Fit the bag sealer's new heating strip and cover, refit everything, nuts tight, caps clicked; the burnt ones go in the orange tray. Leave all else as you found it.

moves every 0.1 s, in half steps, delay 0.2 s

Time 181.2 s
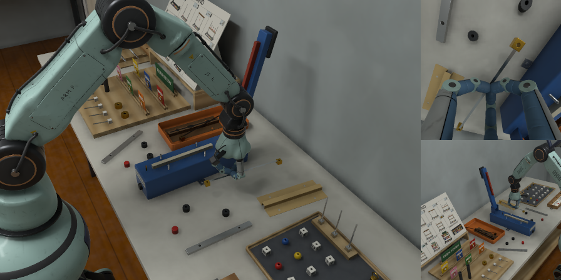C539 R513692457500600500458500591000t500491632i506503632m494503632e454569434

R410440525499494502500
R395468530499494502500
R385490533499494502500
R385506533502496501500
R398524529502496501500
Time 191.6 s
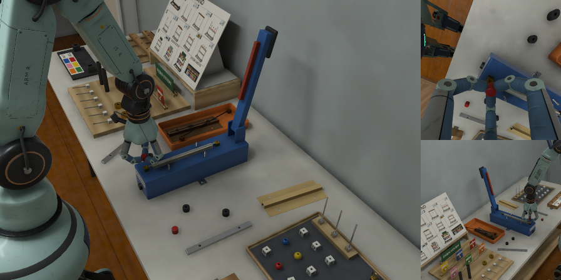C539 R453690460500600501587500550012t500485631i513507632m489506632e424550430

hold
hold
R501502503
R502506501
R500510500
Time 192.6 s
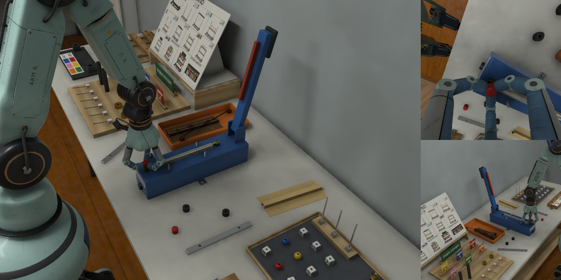C539 R453693459500600500587500550012t500485631i513507631m489506632e427552433

hold
R500500500
hold
R500500500
hold
hold
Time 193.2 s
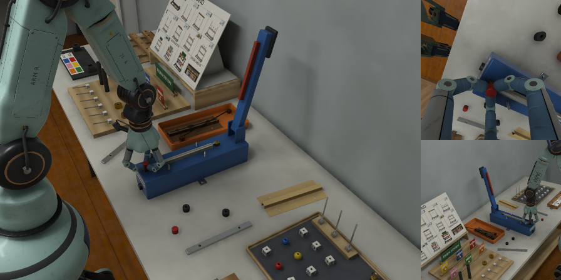C539 R453694459500600500587500550012t500485631i513506631m488506632e427552433

hold
Rt500503498i494496496m505497496
Rt500501500i498499499m502499499
R500494500t500499500i501500500m499501500
R500486500t500497500i503502500m497502500
R500482500t500495500i504502500m496502500
R499480502
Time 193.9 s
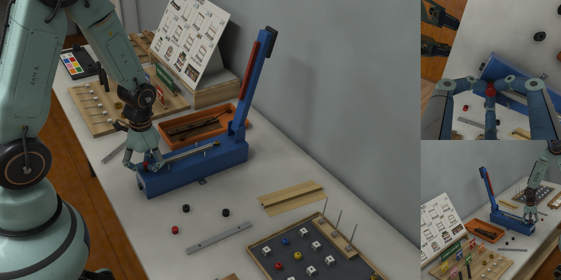C539 R453693459500600500587500550015t500484632i514507632m487507632e426552432

R499480502t500498500m497502500
R500482500t500499500i501501500m498502500
Ri501501501
R498498499t500499501m499501501
Ri500501501
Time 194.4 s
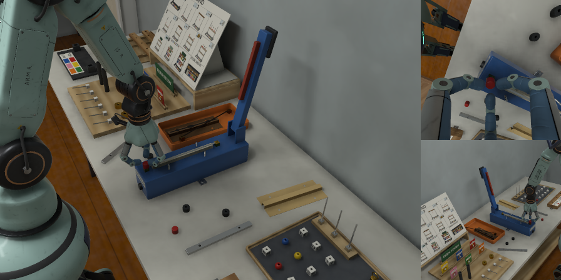C539 R453688460500600500587500550024t500480632i518509632m483509632e423550429

Rt500505501i495498501m504498501
Ri495498500
Rt500505500i495498500m505497500
Rt500504500i495497500m505497500
Rt500504500i495497500m505497500
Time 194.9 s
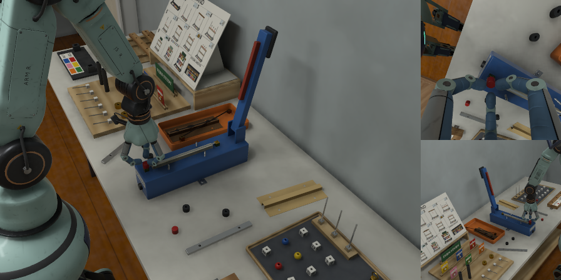C539 R453688459500600500587500550016t500484633i514508633m486508633e422550429

Rt500504500i495497500m505497500
Rt500504500i495497499m505497499
Rt500505500i495497500m505497500
Rt500505500i495497500m505497500
Rt500505500
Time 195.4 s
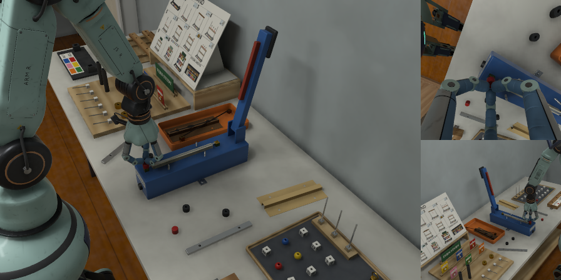C539 R453688459500600500587500550002t500490633i507504633m493504633e422550429

Rt500502499i497499498m503499498
Rt500504498i494497496m506497496
Rt500504497
Rm506497496
hold
R500502500
R502506501
R502510501
R500512500
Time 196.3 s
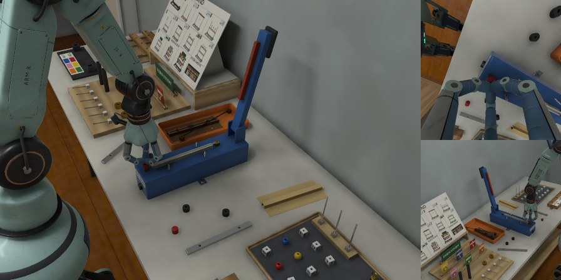C539 R453689460500600500587500550000t500492633i507503634m494504634e423550430

R498512499
R498514499
R498518499t500503498i494498497
R498522499t500505497i491496495m509495495
R498526499t500508495i488494492m512494492
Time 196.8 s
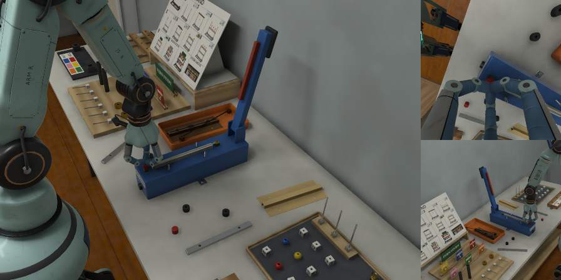C539 R453690460500600500587499550000t500493632i507503633m493503633e424550430

R498528499
R497532498
R502500501500500500500t500507497
hold
hold
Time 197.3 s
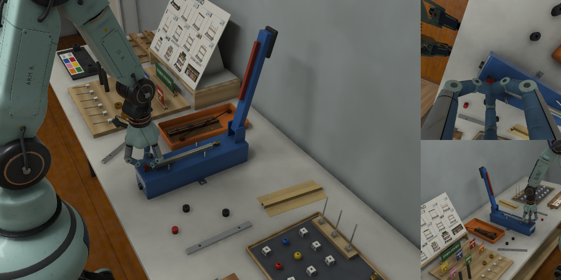C539 R454690460501600501587499550000t500493632i506503632m494503632e424551430

hold
hold
hold
R498486499
R502468494
R516462470t500504497i493496494m507496494
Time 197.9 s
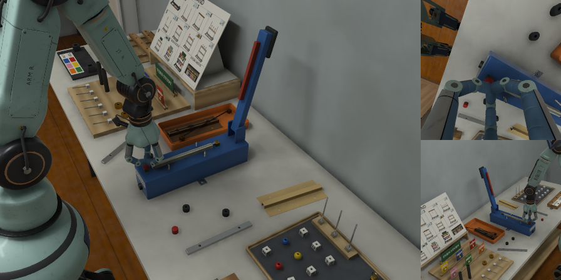C539 R454689460501600501587499550000t500493632i506503633m494503633e423550430

R532470439t500499499i499500498m500500498
R546482415t500489501i509506500m491506500
R554492404t500495501i505503500m495503500
R557504399t500487501i512507500m488507500
R556516400497500501500t500491500
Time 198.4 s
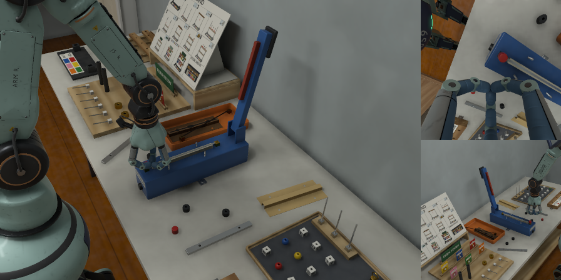C539 R463683443500600501587499550010t500486633i511506633m489506632e419547421

R552542407m493504500
R544566421
R531586444
R518592466
R509576484
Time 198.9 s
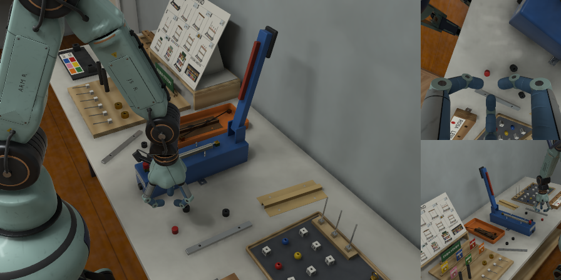C539 R475696421499600501587500550029t500477633i519511633m481511633e438554419

R503552495
R498526499498500499500
hold
R500502500
hold
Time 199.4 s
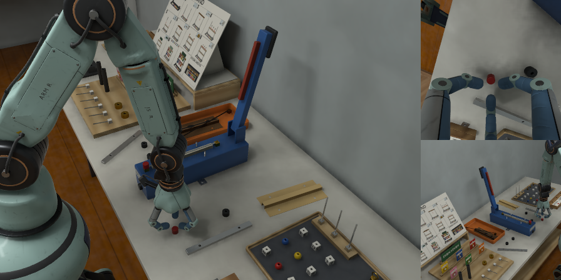C539 R475708419500600500587500550029t500477633i519511633m481511633e450561420

hold
hold
R500508500
R500520500
R502526501
R501526503
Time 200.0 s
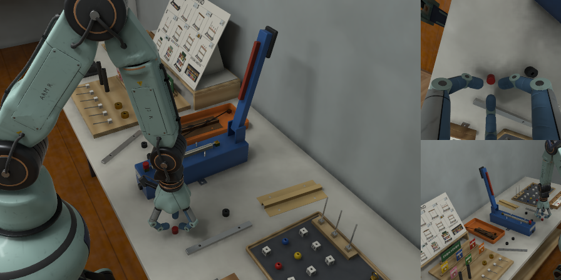C539 R476709419500600500587500550029t500477633i519511633m481511633e452563420

R502524501
R500520500
R500510500
hold
R500500500
